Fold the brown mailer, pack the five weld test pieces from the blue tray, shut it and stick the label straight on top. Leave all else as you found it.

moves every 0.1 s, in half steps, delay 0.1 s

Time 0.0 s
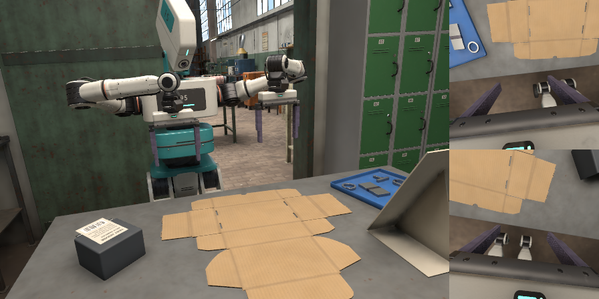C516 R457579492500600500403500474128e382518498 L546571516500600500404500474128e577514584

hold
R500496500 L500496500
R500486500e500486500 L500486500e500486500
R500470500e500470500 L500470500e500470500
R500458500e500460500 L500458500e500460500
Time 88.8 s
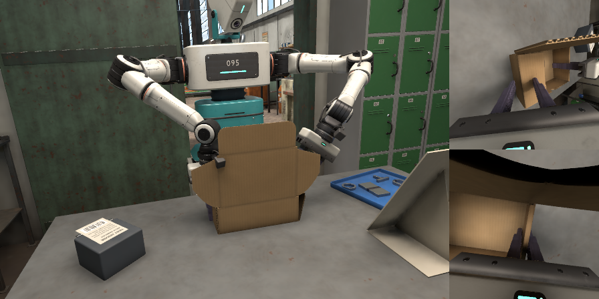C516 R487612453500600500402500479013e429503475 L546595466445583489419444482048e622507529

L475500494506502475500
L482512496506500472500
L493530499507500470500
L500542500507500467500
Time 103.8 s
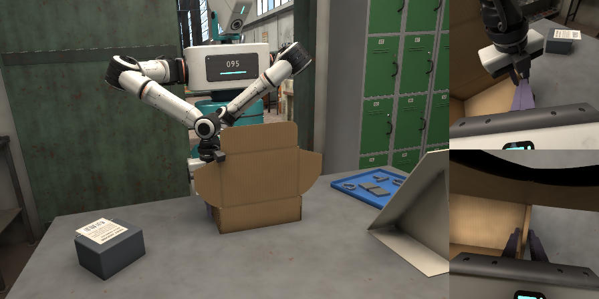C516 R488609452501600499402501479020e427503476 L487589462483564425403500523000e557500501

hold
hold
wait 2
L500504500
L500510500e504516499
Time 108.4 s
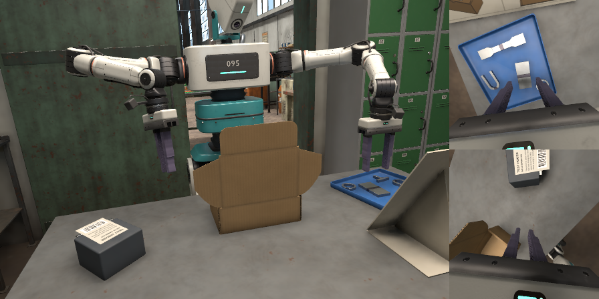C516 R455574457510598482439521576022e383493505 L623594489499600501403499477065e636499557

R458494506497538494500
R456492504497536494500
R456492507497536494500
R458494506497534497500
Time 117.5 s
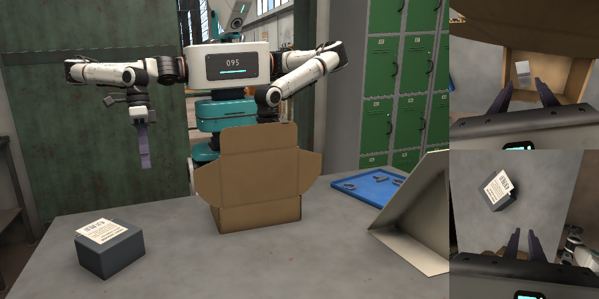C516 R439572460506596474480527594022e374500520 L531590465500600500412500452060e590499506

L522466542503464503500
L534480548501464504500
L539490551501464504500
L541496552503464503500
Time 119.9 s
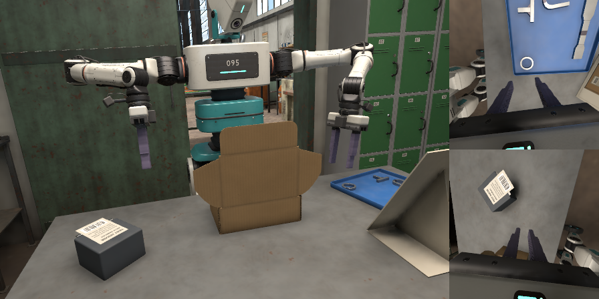C516 R439572460506596474480527594022e373500520 L598592496486599491554500416060e639501566

L523504503500488500500
L506500500
hold
L499500499500500500500
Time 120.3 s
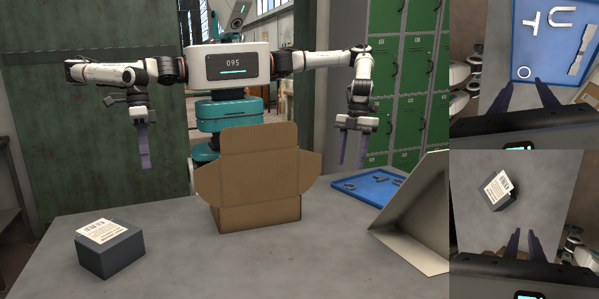C516 R439572460506596474480527594022e373500520 L605593497487599489564500423060e639502570

L499516499500500500506
L499542499
L501562499e494506475
L503568497e497514475
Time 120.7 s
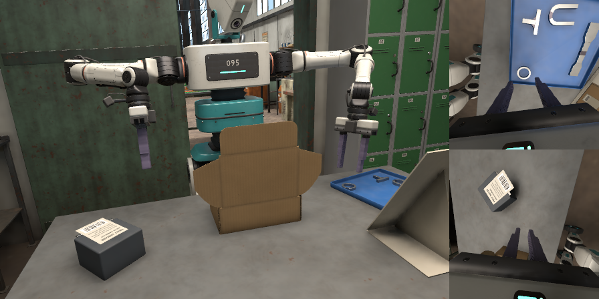C516 R439572460506596474480527594022e373500520 L604598496487599489564500423060e639503568

Re500498500 L501558499e497524483
L500546500
L500530500
hold
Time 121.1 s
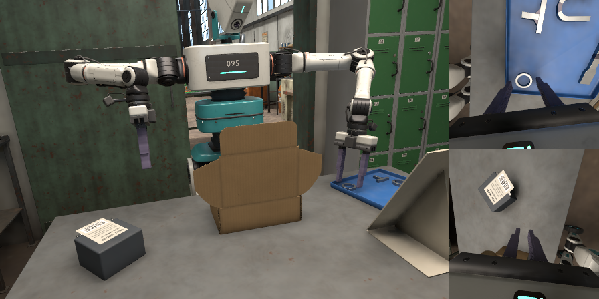C516 R439571459506596474480527594022e373500520 L605610496487599489564500423066e638507564

hold
hold
L500500500500500500460
L500500500500500500460
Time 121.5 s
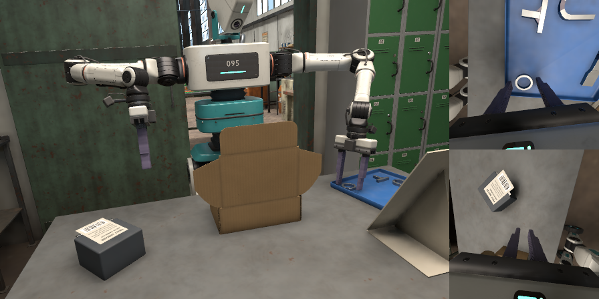C516 R439572460506596474480527594022e373500520 L605612496487599489564500423066e638507563

L500500500500500500460
hold
L500500500500500500460
L500500500500500500460
L500500500500500500490
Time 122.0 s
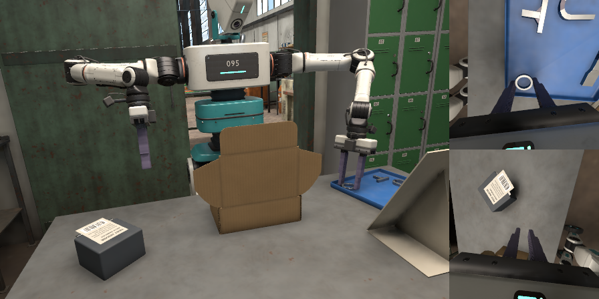C516 R439572460506596474480527594022e373500520 L605612496487599489564500423047e638507563

L500500500500500500490
L500500500500500500490
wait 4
L500484500
L500466500
L500446500
L492432500
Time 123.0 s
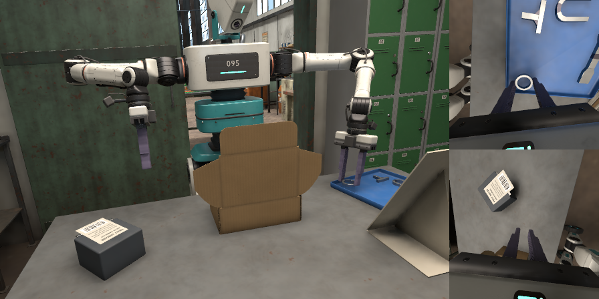C516 R439572460506596474480527594022e373500520 L605607496487598489564500423047e638506565

L456440498
L418456497
L398462497501498499500e490482450
L395462497e487476442
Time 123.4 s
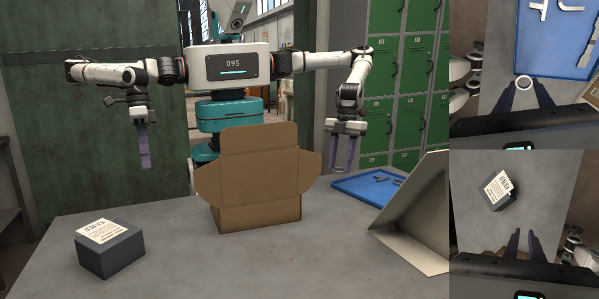C516 R439572460506596474480527594022e374500520 L593595496487599489564500423047e638504565

L397462498
L397462495
L397466493500498503500
L395468488e458478418
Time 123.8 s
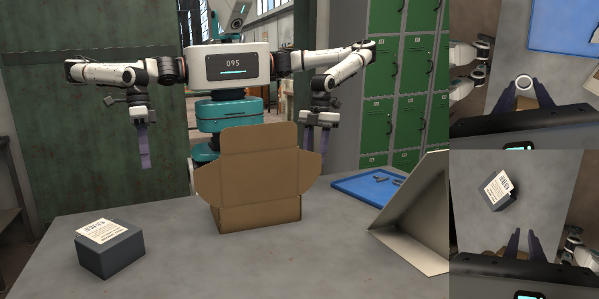C516 R439572460506596474480527594022e374500520 L570587495488599489565500424047e634499551

L397474481
L397480473
L400490462500498500500
L404498452
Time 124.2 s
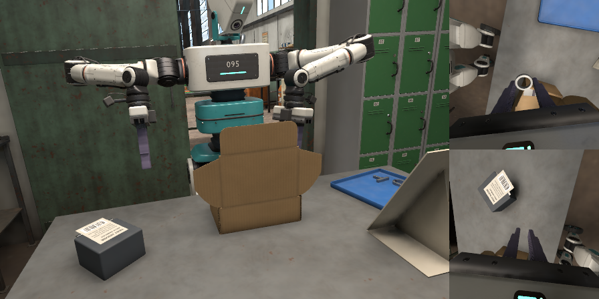C516 R439572460506596474480527594022e374500520 L547582490488599489566500425047e623495531

L405502445e420502425
L407506440e418502435
L408508439499498501500
L410508437
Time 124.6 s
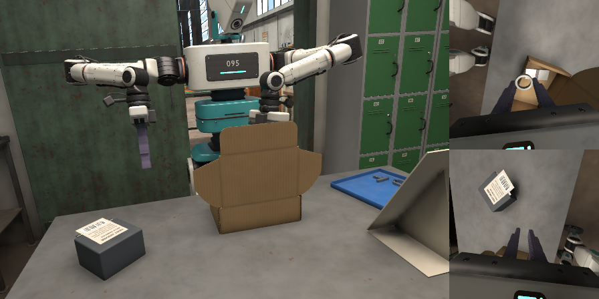C516 R439572460506596474480527594022e374500520 L526583478488599490566500425047e604495514

L410508437
L411508439
L411508436497498503500
L418508440
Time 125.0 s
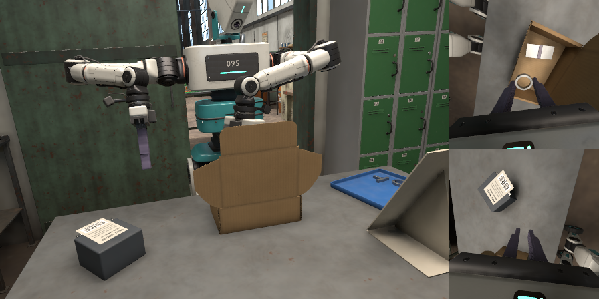C516 R439572460506596474480527594022e374500520 L506584465488599490567501426047e583499504

L449504463
hold
hold
hold
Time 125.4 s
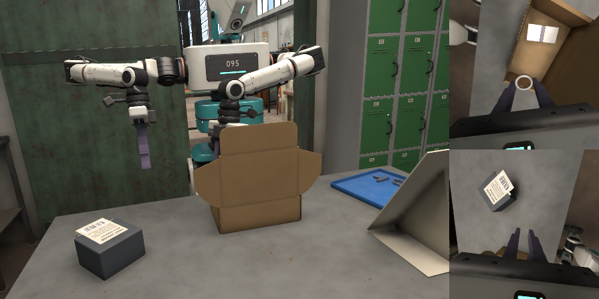C516 R439572460506596474480527594022e374500520 L496585459487599489568500426047e570503501

hold
hold
L500500497
hold
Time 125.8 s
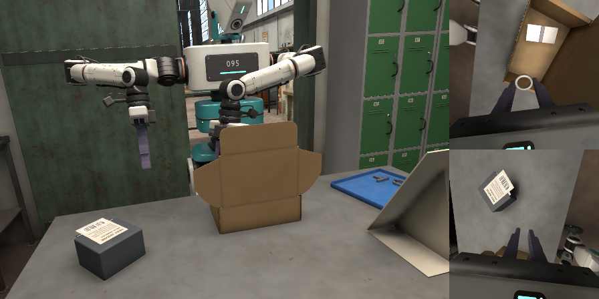C516 R439572460506596474480527594022e373500520 L497585459487598489568500426047e570503501

hold
L500500500
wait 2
L500522497
L500548497
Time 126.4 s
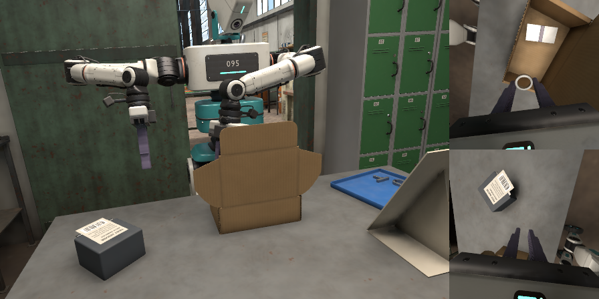C516 R439572460506596474480527594022e373500520 L497585458487598488568500426047e570503501

L499566499500498500500
L501576499
L501582499
L500580500
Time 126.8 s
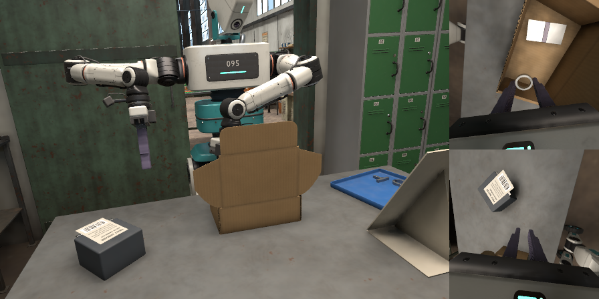C516 R439572460506596474480527594022e373500520 L497601458488599489568500427047e568510501

L500558500
L500532500
L500516500
L500508500
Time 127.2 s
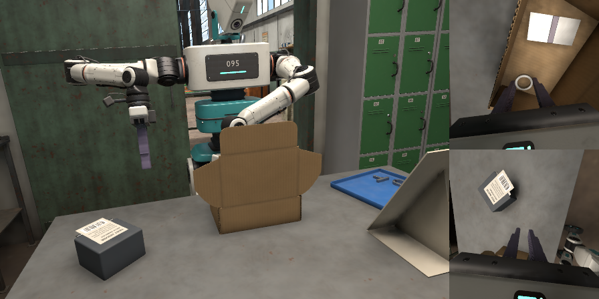C516 R439572460506596474480527594022e373500520 L497612458487599489568500427047e565518502

L500504500
hold
hold
L500500500
hold
hold
hold
L500500500500500500514
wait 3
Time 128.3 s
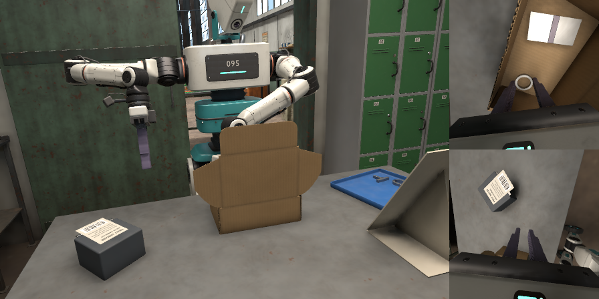C516 R439572460506596474480527594022e373500520 L497612458487599488568500427047e565519502

hold
hold
L500484500
L500446500
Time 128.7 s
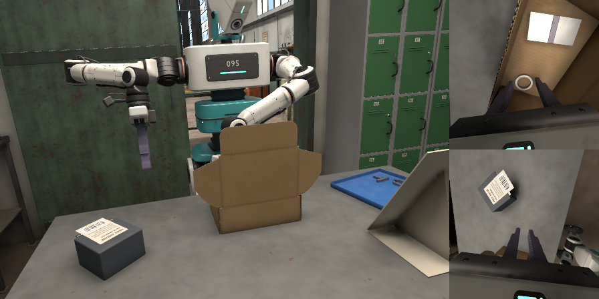C516 R439572460506596474480527594022e373500520 L497612458487599489568500427061e565519502

L500414500
L500400500
L506402506501496499500
L523412520503486500500
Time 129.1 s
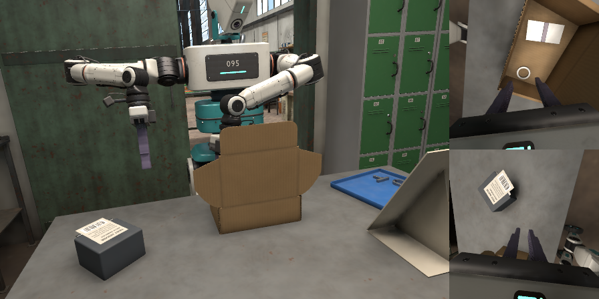C516 R439572460506596474480527594022e373500520 L497593458487598488568500427061e569509501

L547432533504478499500
L575462541504476499500
L595486544506474500500
L602498546506474500500
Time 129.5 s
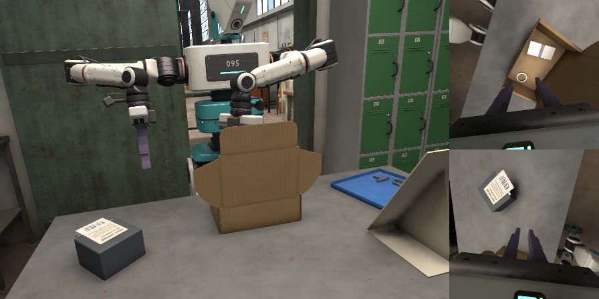C516 R439572460507596474480527594022e373500520 L509581466490599488579501439061e580499503

L600500544504474499500
L602500543504474499500e585482546
L603502544507474499500
L603502544507474499500
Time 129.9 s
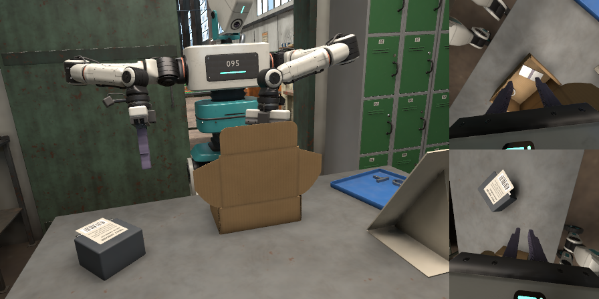C516 R439572460507596474480527594022e373500520 L531580475492599488590502456061e601495512

L603504541506474497500
L603506536504476499500
L606508530504476499500
L609510524504474499500e561504575
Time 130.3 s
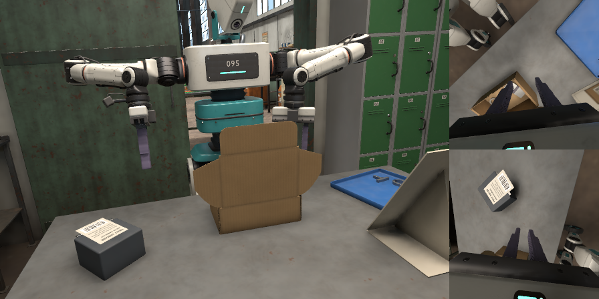C516 R439572460507596474480527594022e373500520 L554581483494599490597503474061e618495526

L607512520504474499500e549502572
L607514517506474497500
L607514514506474497500
L609514513504474499500
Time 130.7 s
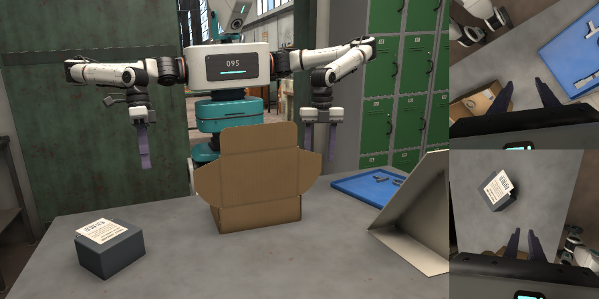C516 R439572460506596474480527594022e373500520 L578583488496600493600503494061e630496542

L609516513504476499500
L607516514504476499500
L606514513504474499500e515504552
L607514512503474497500
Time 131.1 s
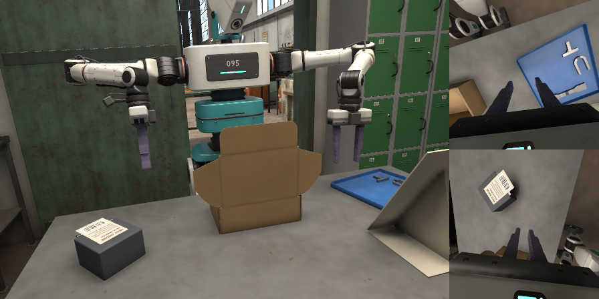C516 R439572460506596474480527594022e373500520 L602587491497600495599503513061e636500557

L609514510503474497500
L609516513504474499500
L607514514504474499500
L607514512503476497500
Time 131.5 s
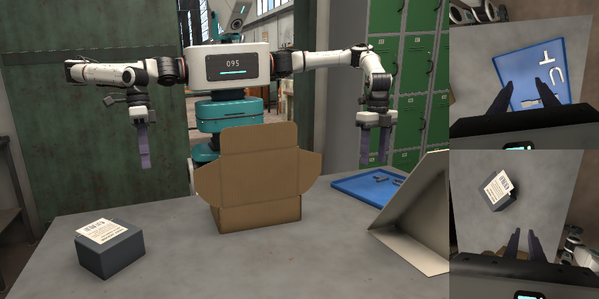C516 R439572460506596474480527594022e373500520 L626590493499600498594502533061e638502565

L607514512503476497500
L607514512503474497500e499500496
L590512512501478499500
L548506506501488499500
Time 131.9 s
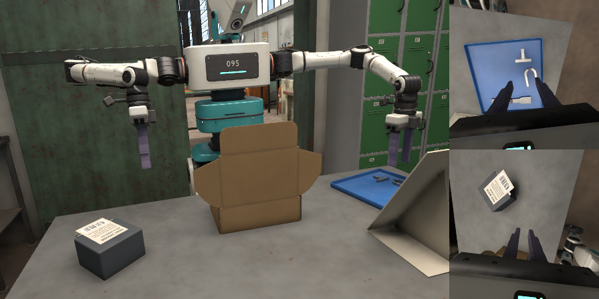C516 R439572460506596474480527594022e373500520 L649593496500600500586500550061e639503567

L513502501
hold
hold
hold
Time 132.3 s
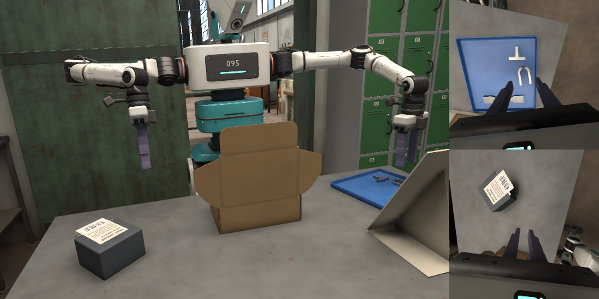C516 R439572460506596474480527594022e373500520 L653594496500600500585500553061e639503566

L501528499
L501558499500498500500
L501570499500496500500
L504564499
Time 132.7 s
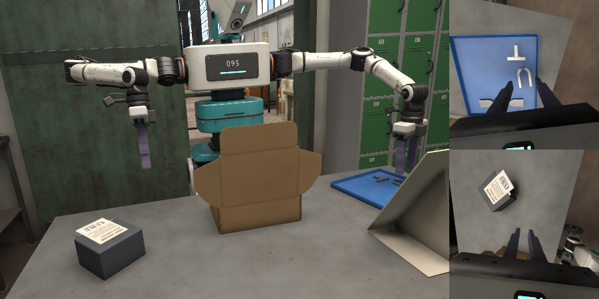C516 R439572460506596474480527594022e373500520 L653602496500600501584500554061e638505564

L503552500
L500538500
L500522500
L500522500
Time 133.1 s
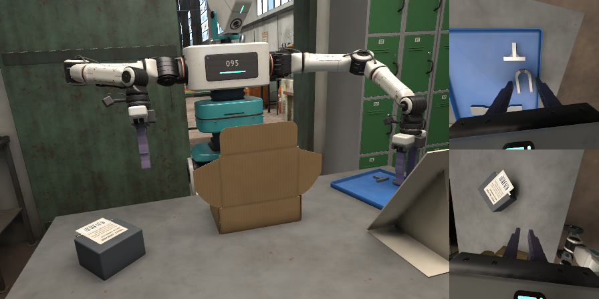C516 R439572460507596474480527594022e374500520 L653610496501600501584499555061e637508560

hold
hold
L500520500497500506460
L500520500497500506460
L500520500497500506460
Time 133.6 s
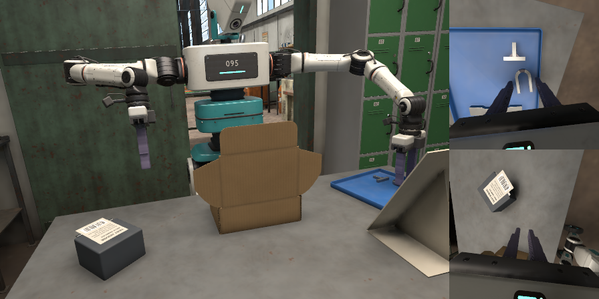C516 R439572460507596474480527594022e373500520 L654610496502600501584497555061e637508559

hold
hold
L489520497497502506462
L489520500
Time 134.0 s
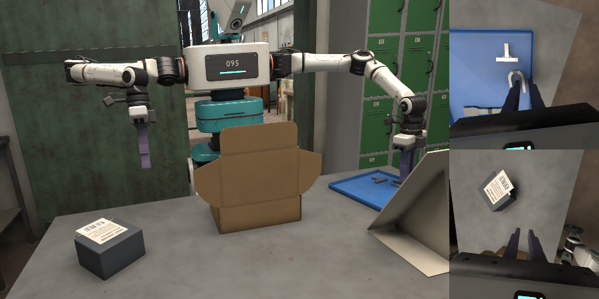C516 R439572460507596474480527594022e374500520 L655610496503600501583497555022e637508560

L489520500499502507500
hold
hold
hold
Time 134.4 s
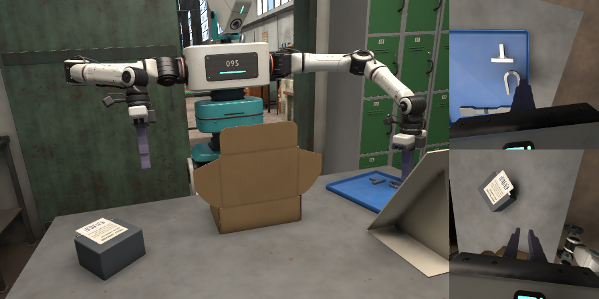C516 R439572460507596474480527594022e374500520 L655610496502600500584498555000e637508560

hold
L501504499500500500500
hold
hold
hold
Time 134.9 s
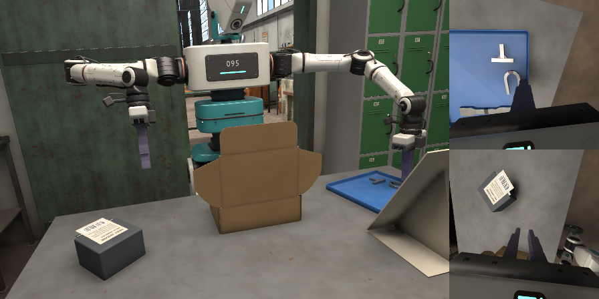C516 R439572460506596474480527594022e373500520 L655610496503600500583497555000e638508561

L500502500500500500500
hold
hold
hold
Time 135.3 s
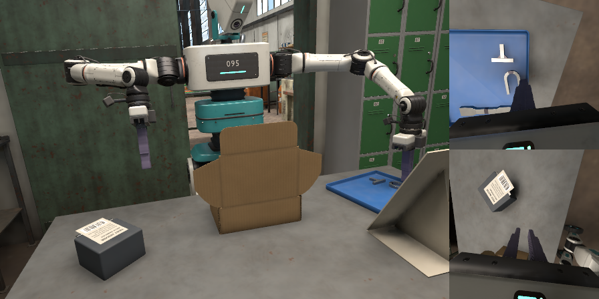C516 R439572460506596474480527594022e373500520 L655609496503600500583497555000e638508561

L500500500
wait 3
L500500500500500500540
L500502500500500500540
L500502500500500500540
L500500500500500500540
L500500500500500500540
L501502501500500500540
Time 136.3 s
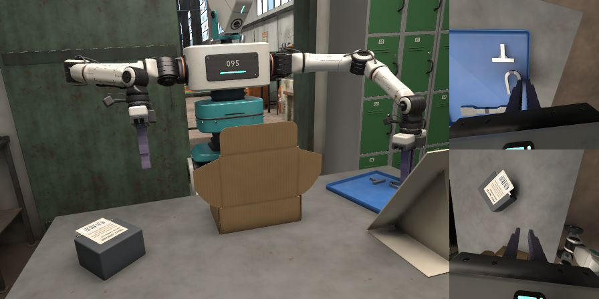C516 R439572460506596474480527594022e373500520 L654609496503600500583497555021e638508561

hold
hold
hold
hold
L493488499500502506464
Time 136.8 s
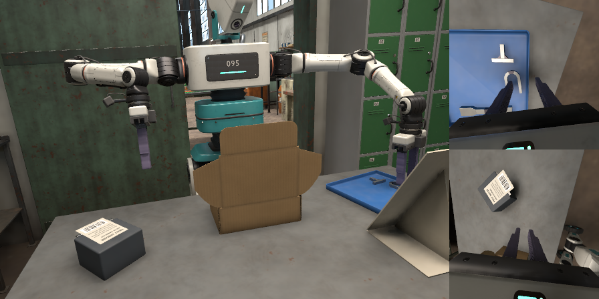C516 R439572460506596474480527594022e373500520 L655610496503600500583497555061e638508561

L484478496500504508500
L473478487500504506500
L463486477499504504500
L456492470500504503500
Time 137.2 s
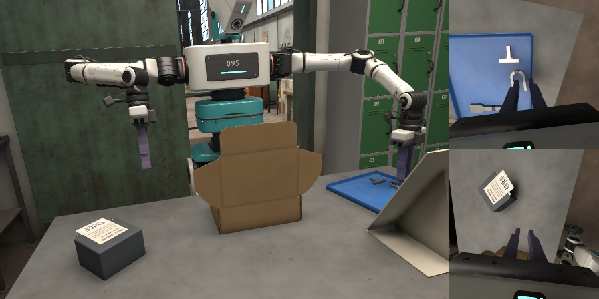C516 R439572460506596474480527594022e374500520 L650606494499600500585501553025e638507561

L458496472500504503500
L475498483
hold
hold
